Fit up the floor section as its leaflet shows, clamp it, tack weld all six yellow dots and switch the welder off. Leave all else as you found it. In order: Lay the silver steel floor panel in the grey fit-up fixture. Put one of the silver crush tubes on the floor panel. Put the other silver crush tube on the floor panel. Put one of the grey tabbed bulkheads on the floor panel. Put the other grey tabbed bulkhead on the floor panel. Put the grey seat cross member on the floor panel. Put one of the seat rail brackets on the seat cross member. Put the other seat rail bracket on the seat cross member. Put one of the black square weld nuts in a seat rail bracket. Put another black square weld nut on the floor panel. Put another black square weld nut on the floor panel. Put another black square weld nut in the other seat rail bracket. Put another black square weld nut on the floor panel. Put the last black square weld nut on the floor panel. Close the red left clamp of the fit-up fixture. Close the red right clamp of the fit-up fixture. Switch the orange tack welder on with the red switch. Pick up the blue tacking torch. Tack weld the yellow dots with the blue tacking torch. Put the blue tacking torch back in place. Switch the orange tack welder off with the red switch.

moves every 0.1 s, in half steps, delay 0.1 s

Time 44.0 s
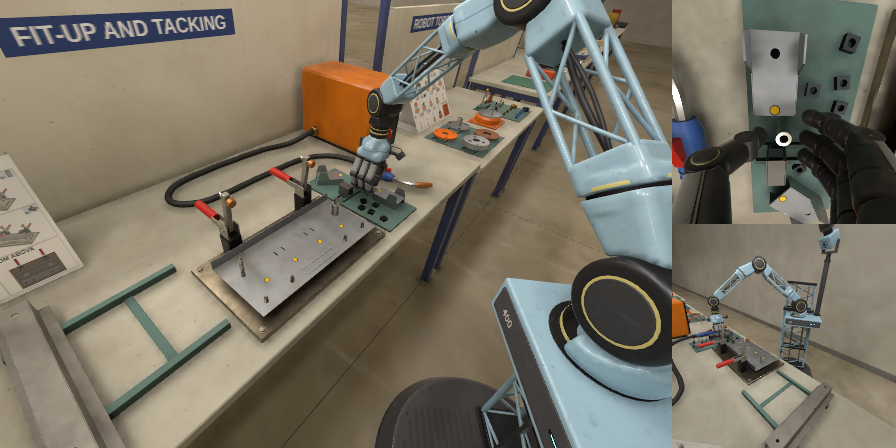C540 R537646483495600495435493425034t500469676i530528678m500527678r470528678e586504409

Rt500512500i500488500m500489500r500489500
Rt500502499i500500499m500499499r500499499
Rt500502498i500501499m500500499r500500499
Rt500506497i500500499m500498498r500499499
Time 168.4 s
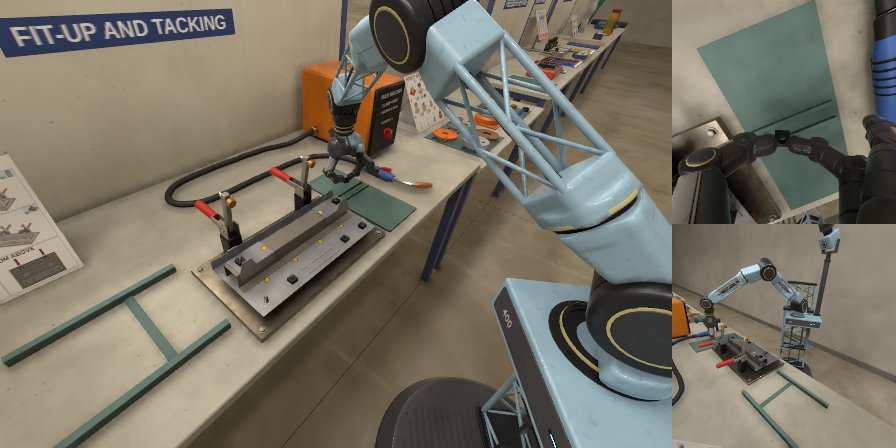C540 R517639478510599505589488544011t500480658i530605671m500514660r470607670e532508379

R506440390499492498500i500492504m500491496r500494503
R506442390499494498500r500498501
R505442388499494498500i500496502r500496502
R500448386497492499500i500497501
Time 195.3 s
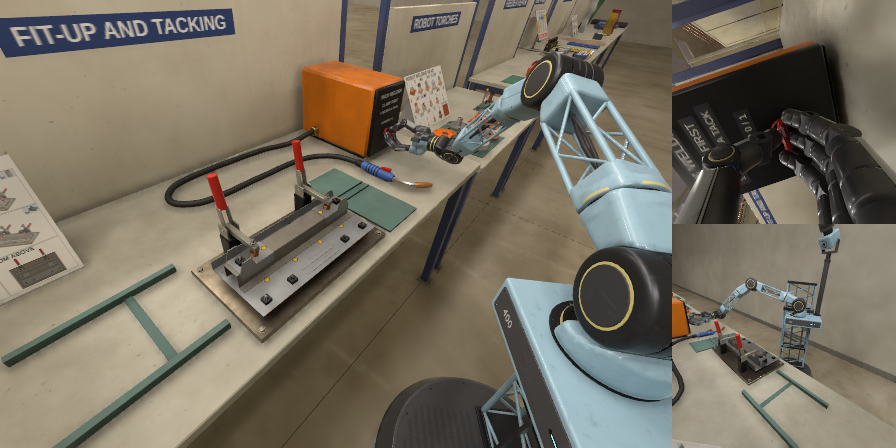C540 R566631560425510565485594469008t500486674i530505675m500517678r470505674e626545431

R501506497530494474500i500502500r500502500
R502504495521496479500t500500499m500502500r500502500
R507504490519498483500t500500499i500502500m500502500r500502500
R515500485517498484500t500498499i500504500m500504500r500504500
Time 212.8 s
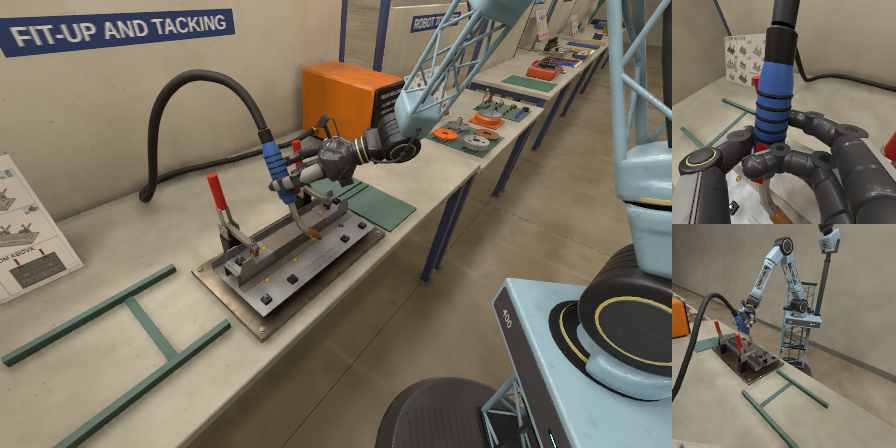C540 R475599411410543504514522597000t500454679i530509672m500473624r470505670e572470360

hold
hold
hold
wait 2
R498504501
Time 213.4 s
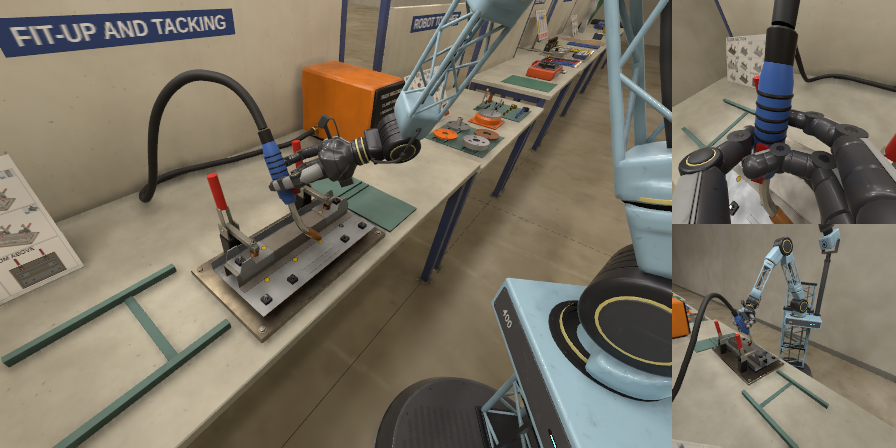C540 R475599411409542503513522597000t500454679i530509672m500473624r470505670e572471361

R495512504
R495516504
R499512503
hold
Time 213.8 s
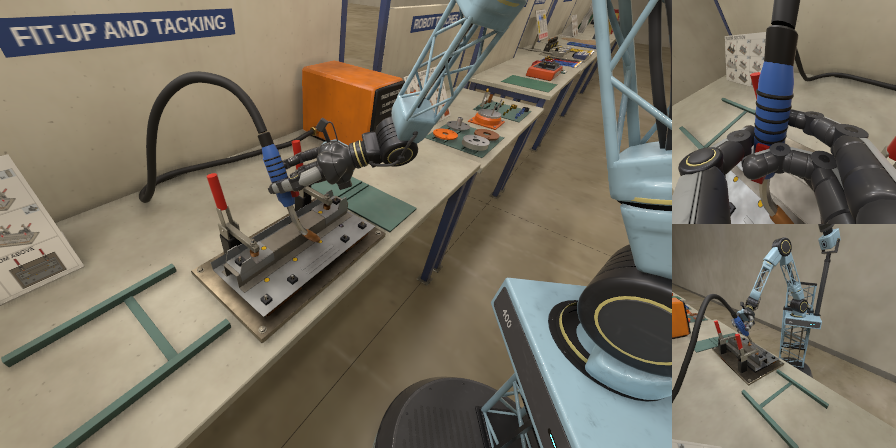C540 R474602412409542503513522597000t500454679i530509672m500473624r470505670e570472363

hold
R499500498
hold
hold
hold
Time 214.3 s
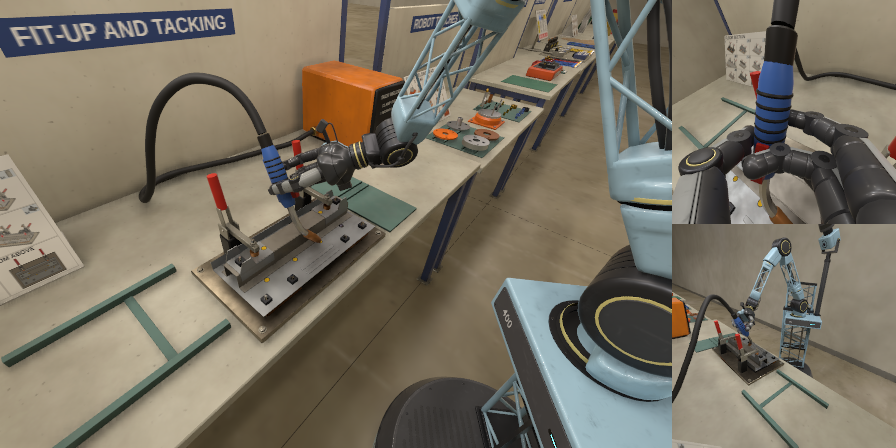C540 R474602412409542503513522597000t500453679i530508672m500473624r470505670e570472363

hold
Rm500504509
hold
Rm500504508
Rm500504508
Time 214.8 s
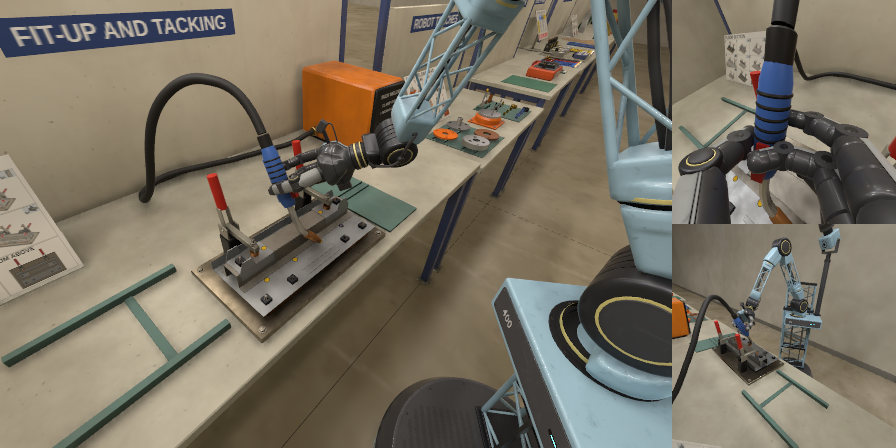C540 R474602412409542503513522597000t500453679i530508672m500476631r470504670e570472363

Rm500505508
Rm500505508
hold
hold
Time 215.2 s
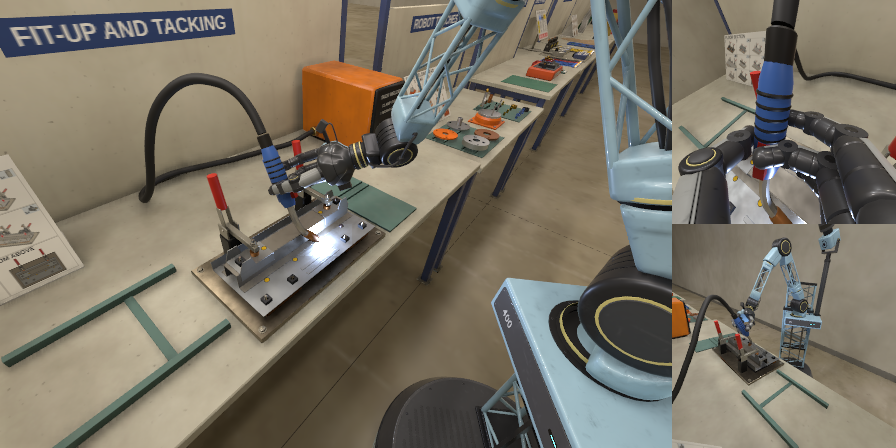C540 R474602412409542503513522597003t500453679i530509672m500479636r470504670e570472363

hold
hold
hold
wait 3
Rm500494490
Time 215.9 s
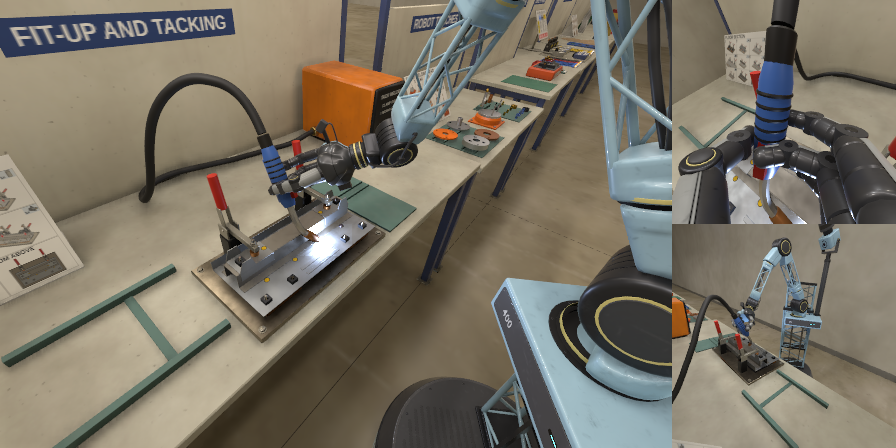C540 R474602412409542503513522597003t500453679i530509672m500479636r470504670e570472363

hold
R500498500
Rm500499499
Rm500499497
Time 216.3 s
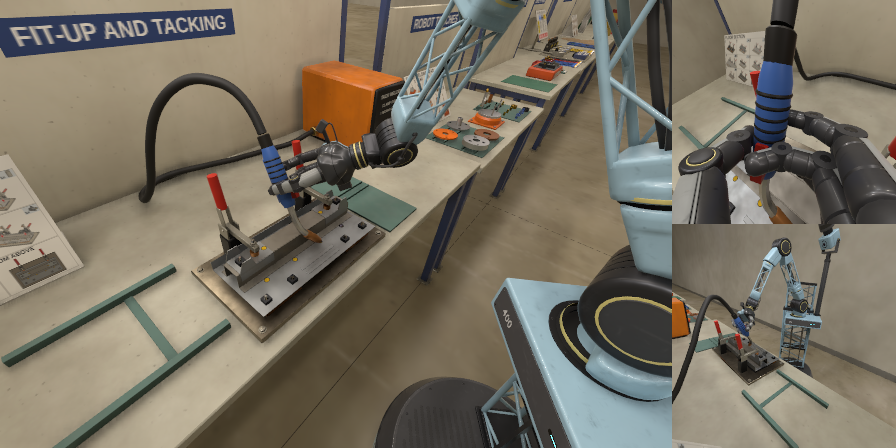C540 R474602412409542503513522597000t500453679i530508672m500474626r470504670e570473363

hold
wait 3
R498484495
R492472486
R475470463501498506500
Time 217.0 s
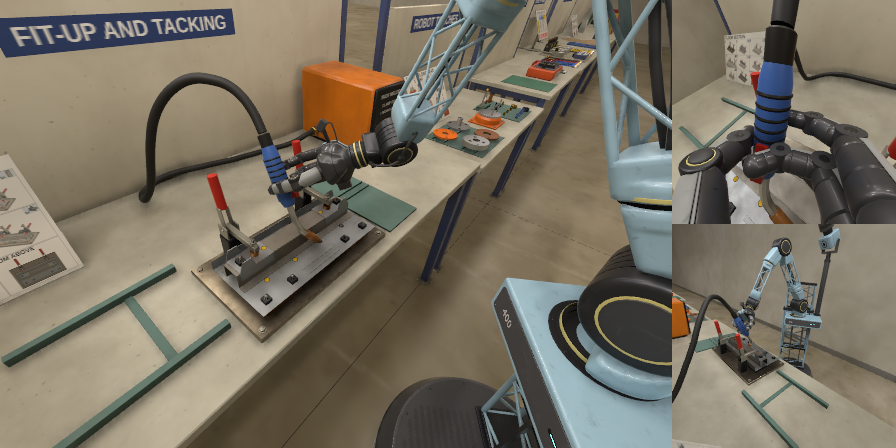C540 R473600411409542503514522597000t500453679i530508672m500473625r470504670e571471361

R459480444499498507500
R452492432499498507500
R454494437499500507500
R466498447499500507500
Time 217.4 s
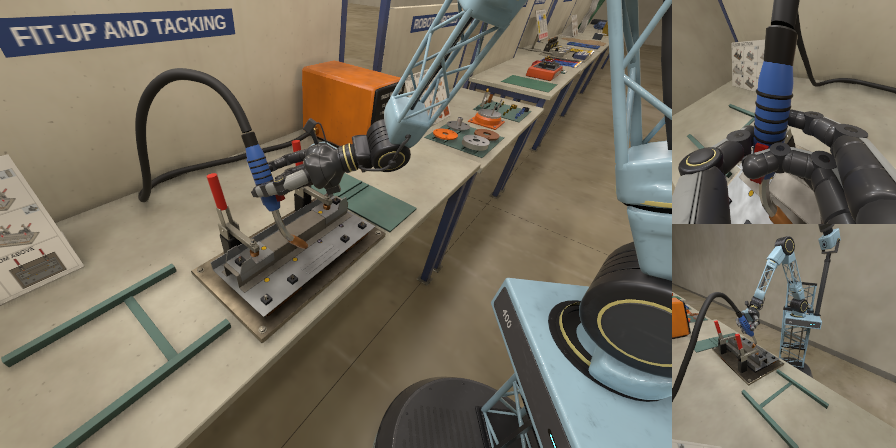C540 R465597399408539503513523596000t500453679i530508672m500473625r470504670e568470356

R476502465
R488502483
hold
hold
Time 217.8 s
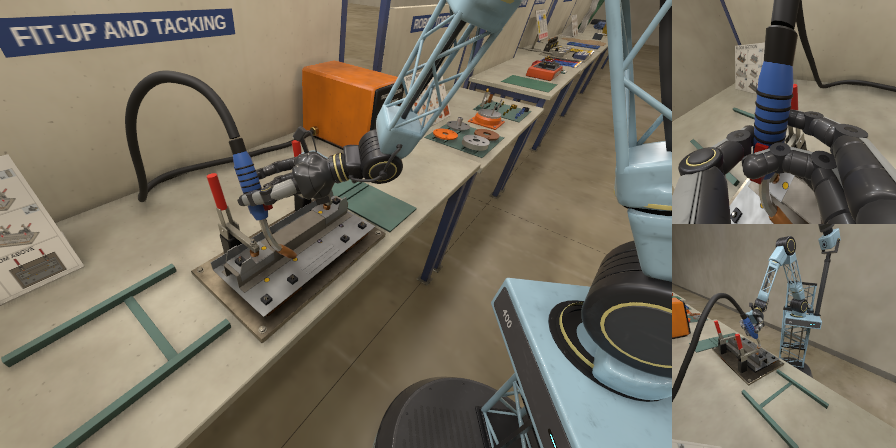C540 R461598394407537504514524596000t500453679i530508672m500473625r470504670e566471355

R502496499501496502500
hold
hold
R500498500
hold
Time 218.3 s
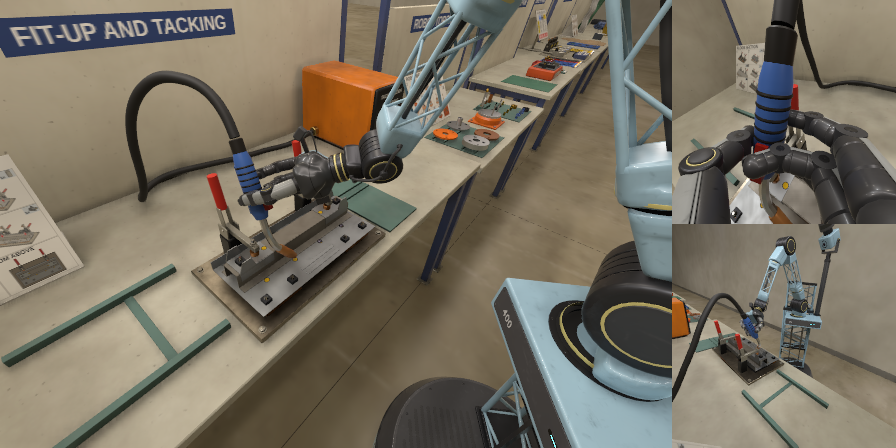C540 R462598394407537503513524596000t500453679i530508672m500473625r470504670e566471355

hold
R498504501
R496512502
R497516503
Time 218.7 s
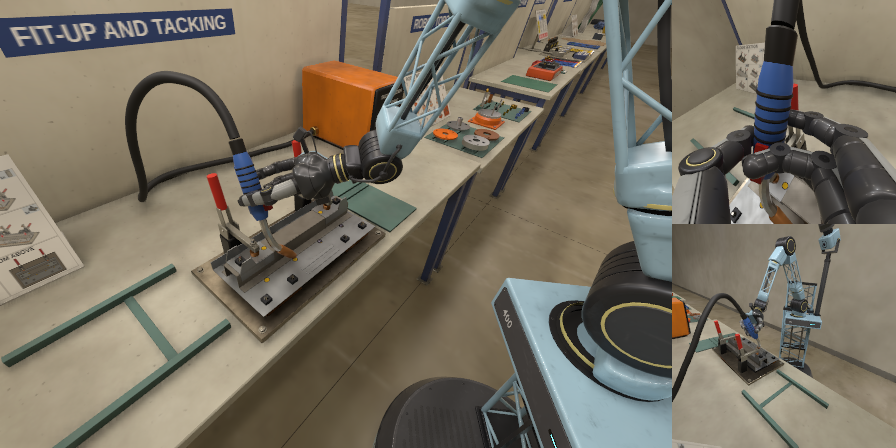C540 R461599395407537503513524596000t500453679i530508672m500473625r470504670e565471357

R499512503
hold
hold
hold
hold
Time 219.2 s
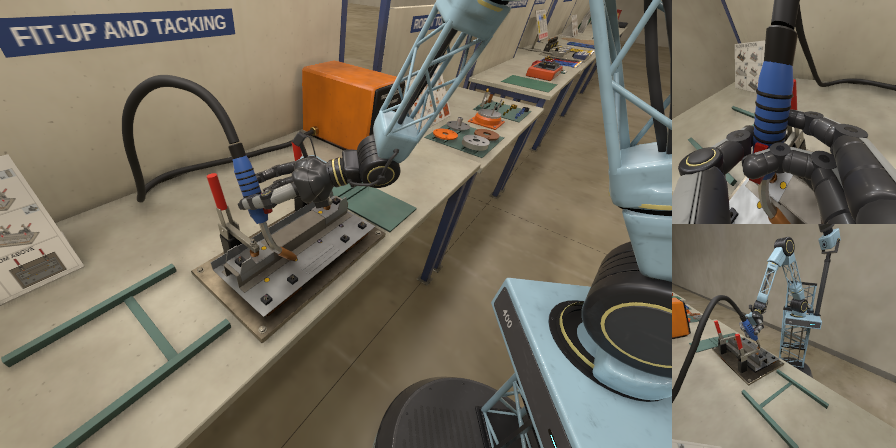C540 R461601395407537503513524596000t500453679i530508672m500473625r470504669e564472358

Rm500504509
hold
Rm500504508
Rm500504508
Rm500505508
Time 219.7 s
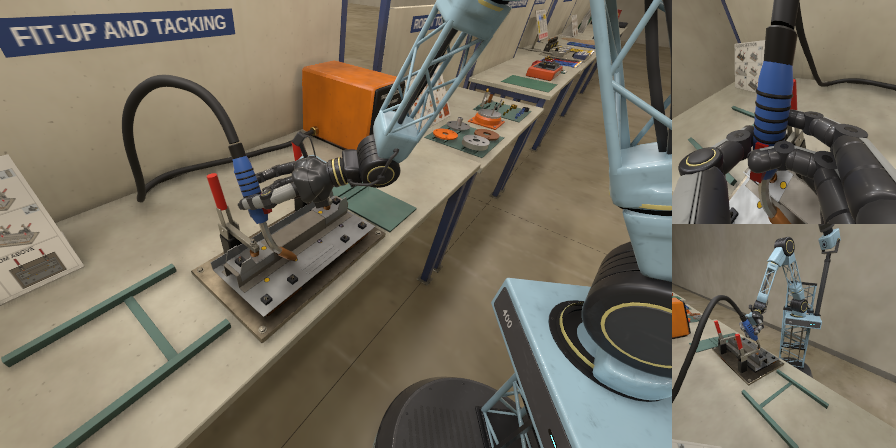C540 R461601395407537503513524596000t500453679i530508672m500476632r470504669e564472358

Rm500506509
hold
hold
hold
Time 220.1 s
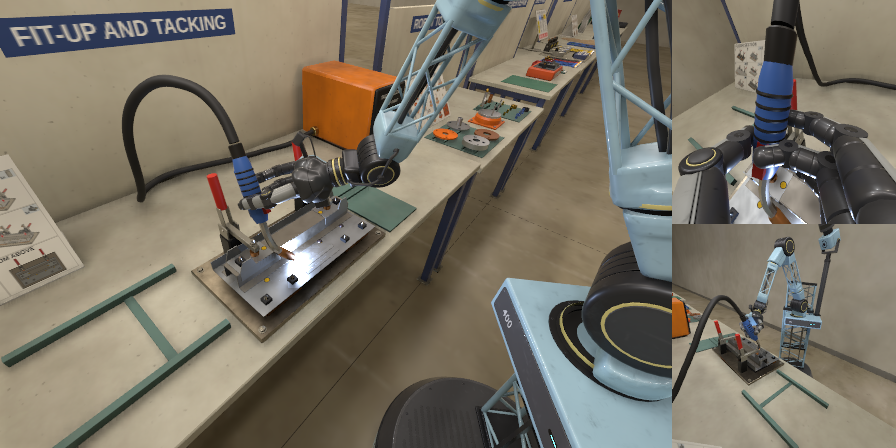C540 R461601395407537503513524596003t500453679i530508672m500479637r470504670e564472358

Rm500497502
Rm500495500
Rm500494499
Rm500495501
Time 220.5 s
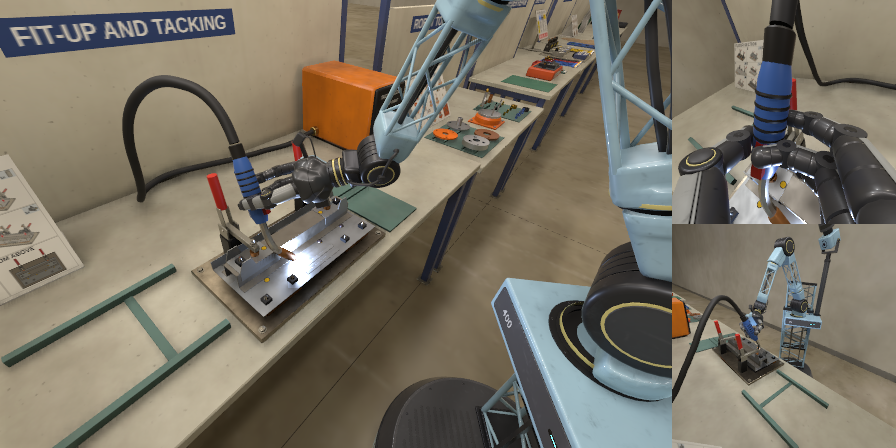C540 R461601395407537503513524596000t500452679i530507671m500475635r470503669e564472358

Ri500488495m500499504r500493498
Ri500489495m500504507
Rm500506503
Rm500504499
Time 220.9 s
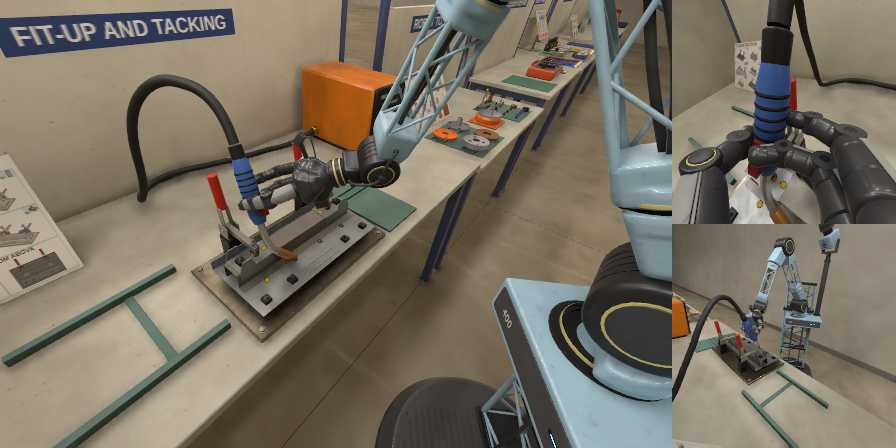C540 R461601395407537503513524596000t500453679i530507672m500476638r470504670e564473358

Rm500499495
hold
hold
hold
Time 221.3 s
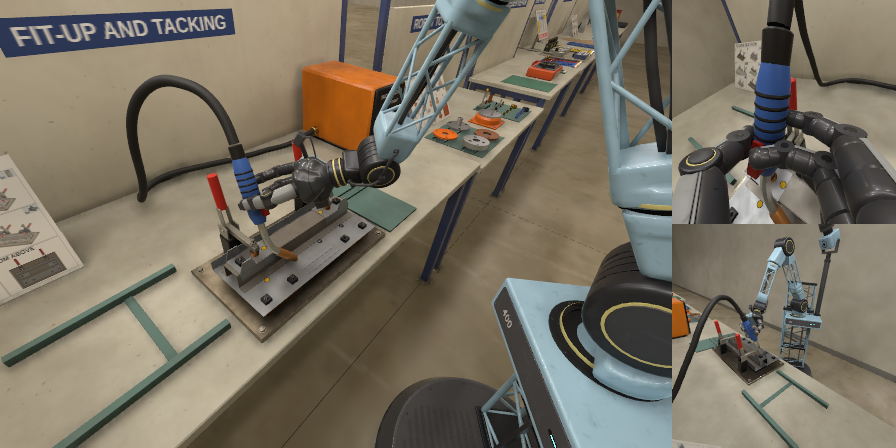C540 R461601395407537503513524596000t500453679i530507672m500475634r470504670e564473358

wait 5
R496484495499498503500
R490472487
R476470465498498505500
R463480446499496507500
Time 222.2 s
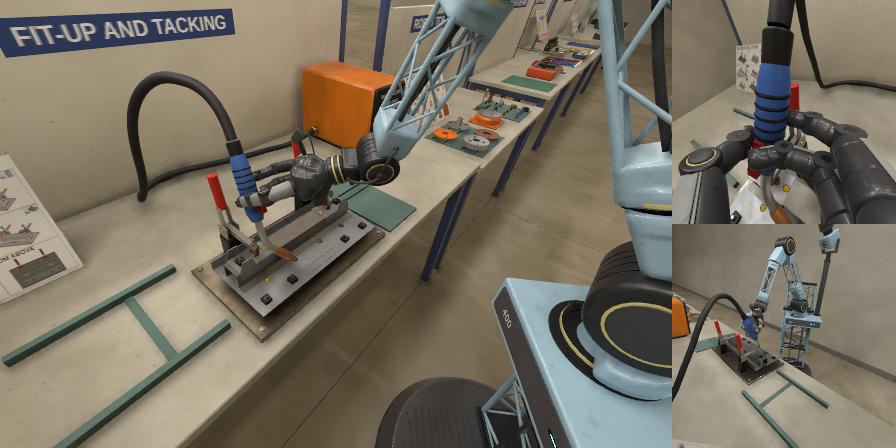C540 R459597392407536503513525596000t500453679i530507672m500475634r470504670e565471355

R453490433499496507500
R454496435499496507500
R466498447499496507500
R478502466
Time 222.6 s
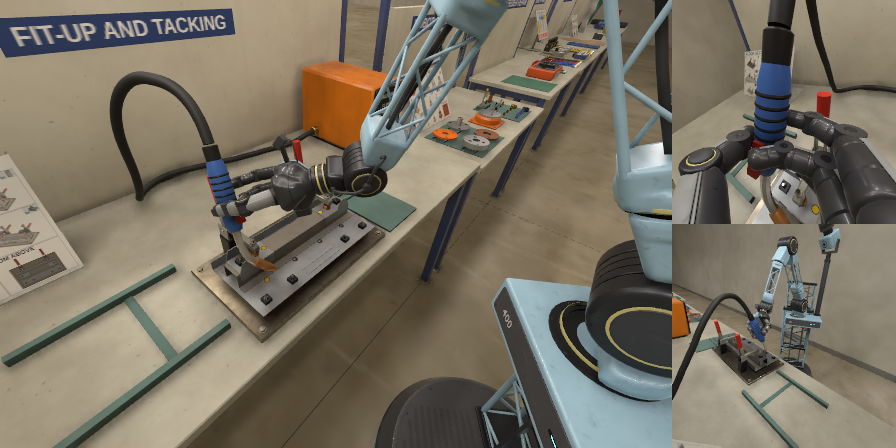C540 R450597380405532502511526596000t500453679i530507672m500475634r470504670e560472351

R491502484
R497500493499498503500
hold
hold
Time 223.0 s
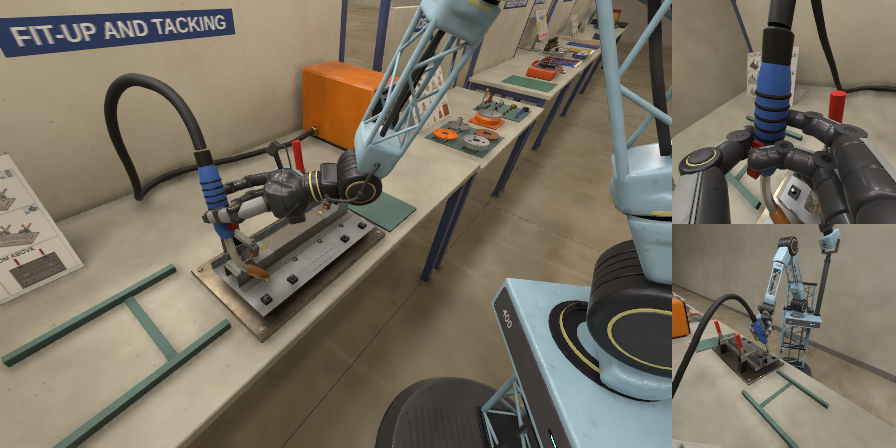C540 R449597378405531502511527596000t500453679i530508672m500475634r470504670e559472351

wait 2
R510480498
R522466501500496500500
R544464529495494494500
R559478563490492487500
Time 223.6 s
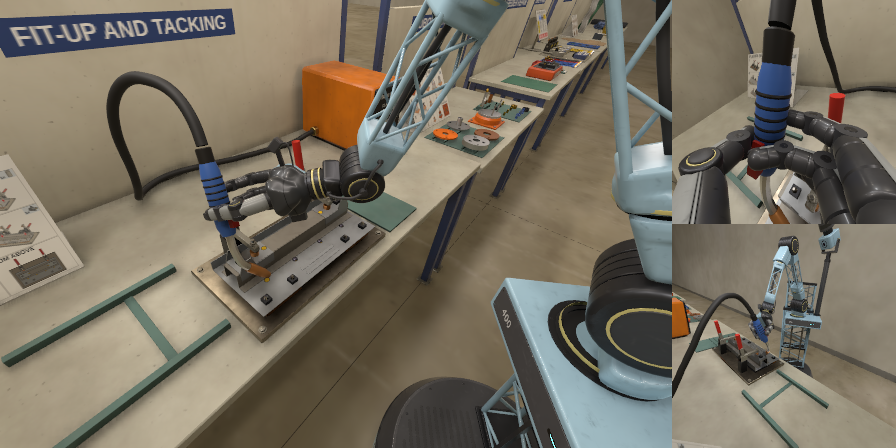C540 R452593378405532501510527596000t500453679i530508672m500475633r470504670e565469349

R571490595488492483500
R575494604488492483500
R576496606487492482500
R576496606487490482500
